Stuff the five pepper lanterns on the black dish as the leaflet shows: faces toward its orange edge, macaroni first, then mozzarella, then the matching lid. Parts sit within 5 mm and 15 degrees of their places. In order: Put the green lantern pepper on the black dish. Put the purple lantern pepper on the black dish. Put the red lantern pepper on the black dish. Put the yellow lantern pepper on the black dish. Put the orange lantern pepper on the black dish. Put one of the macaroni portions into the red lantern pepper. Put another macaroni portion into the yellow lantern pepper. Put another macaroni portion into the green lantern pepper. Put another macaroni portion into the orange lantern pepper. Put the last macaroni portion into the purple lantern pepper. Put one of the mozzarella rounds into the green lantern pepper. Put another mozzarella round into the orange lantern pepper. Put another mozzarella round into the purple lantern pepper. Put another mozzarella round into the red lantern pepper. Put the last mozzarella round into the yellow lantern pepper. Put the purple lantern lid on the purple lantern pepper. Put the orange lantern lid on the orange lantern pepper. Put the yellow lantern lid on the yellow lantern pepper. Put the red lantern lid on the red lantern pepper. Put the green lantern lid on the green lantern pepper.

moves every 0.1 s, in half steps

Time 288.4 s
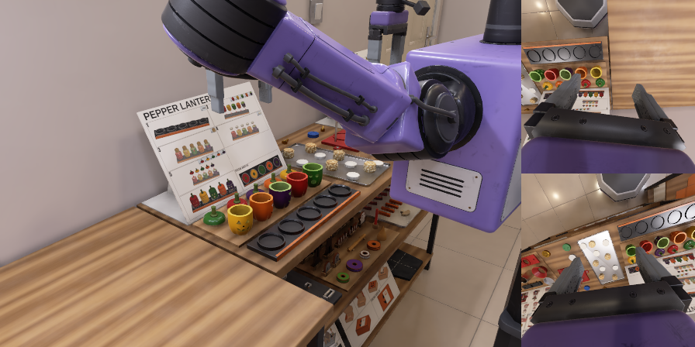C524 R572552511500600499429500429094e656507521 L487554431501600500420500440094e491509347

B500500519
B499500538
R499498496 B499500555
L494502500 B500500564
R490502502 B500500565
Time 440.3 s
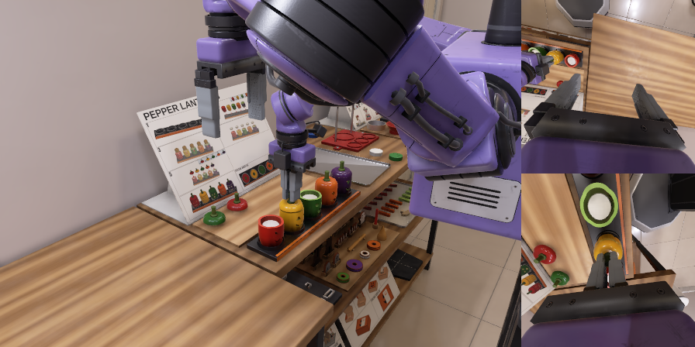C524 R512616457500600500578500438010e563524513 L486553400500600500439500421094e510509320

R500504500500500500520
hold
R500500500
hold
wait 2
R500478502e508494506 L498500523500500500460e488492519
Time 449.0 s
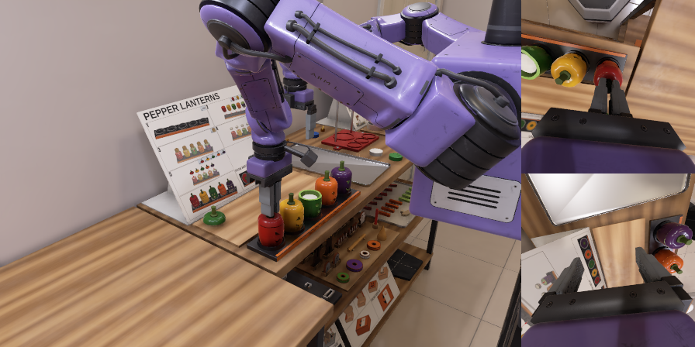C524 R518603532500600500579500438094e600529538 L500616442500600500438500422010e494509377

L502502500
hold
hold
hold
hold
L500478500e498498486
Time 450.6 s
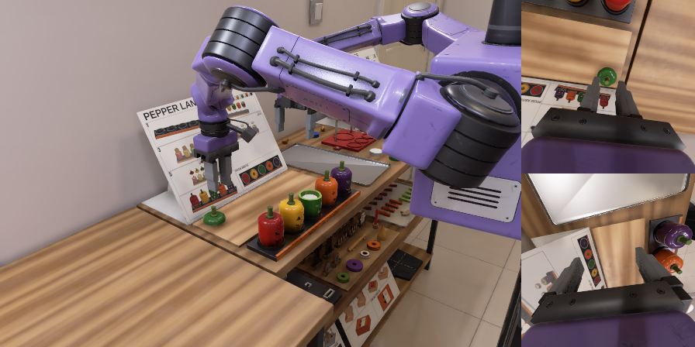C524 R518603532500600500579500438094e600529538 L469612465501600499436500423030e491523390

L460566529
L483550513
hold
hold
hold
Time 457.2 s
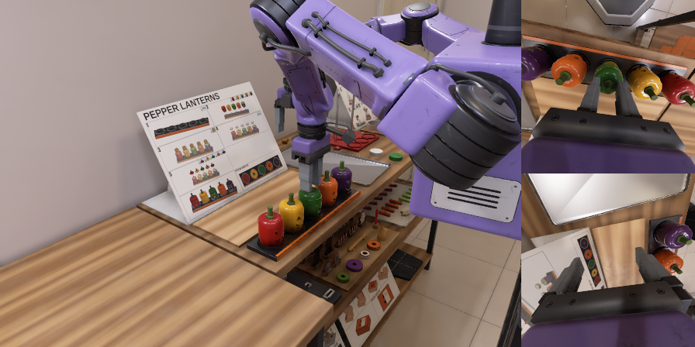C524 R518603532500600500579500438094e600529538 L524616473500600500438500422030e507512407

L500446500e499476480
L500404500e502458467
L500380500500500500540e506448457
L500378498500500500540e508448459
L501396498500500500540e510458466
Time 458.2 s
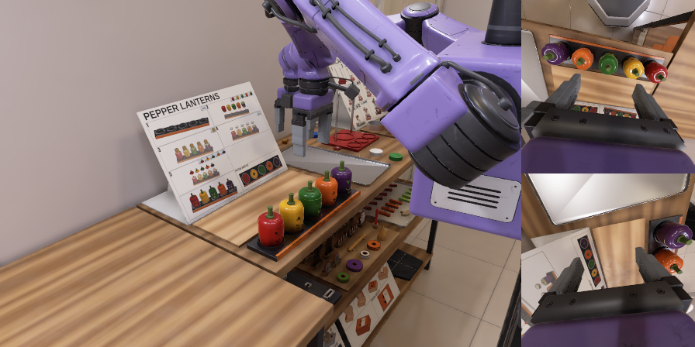C524 R518603532500600500579500438094e600529538 L524591473500600500438500421094e509501398

L500500498
hold
hold
hold
hold
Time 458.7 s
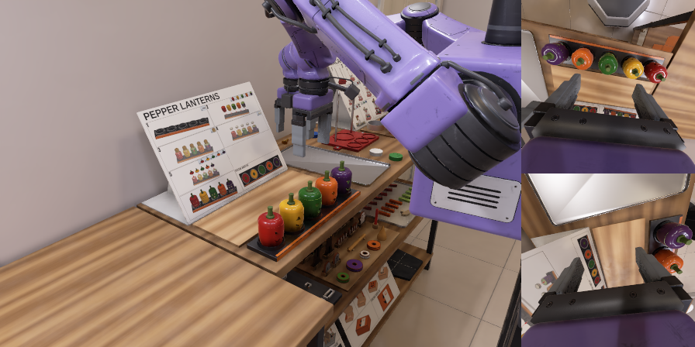C524 R518603532500600500579500438094e600529538 L524591473500600500438500421094e509501398

hold
hold
hold
hold
hold
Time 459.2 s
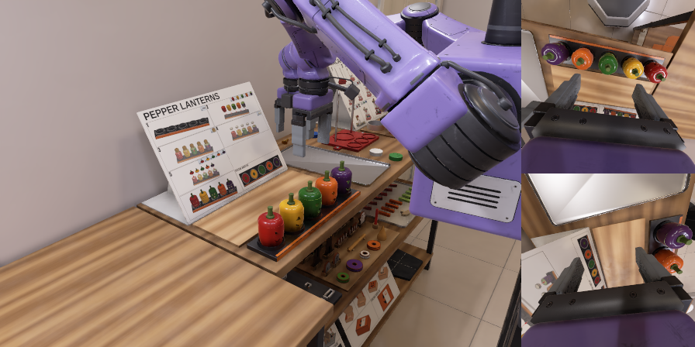C524 R518603532500600500579500438094e600529538 L524591473500600500438500421094e509501398

done
